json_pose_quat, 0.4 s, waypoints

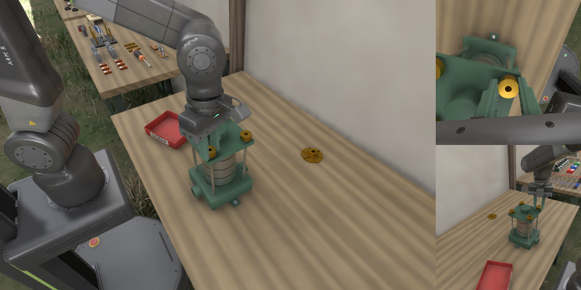R 373 -227 217, 0 0 -100, -94 -34 0, 25. Camera 206 -574 604, 34 63 -70, 86 -51 -4
{"arm": {"position": [0.373, -0.227, 0.217], "rotation": [0.001, 0.820, -0.573, 0.000], "gripper": 0.025}}

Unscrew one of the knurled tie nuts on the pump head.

{"arm": {"rotation": [0.001, 0.992, -0.124, 0.000], "gripper": 0.000}}
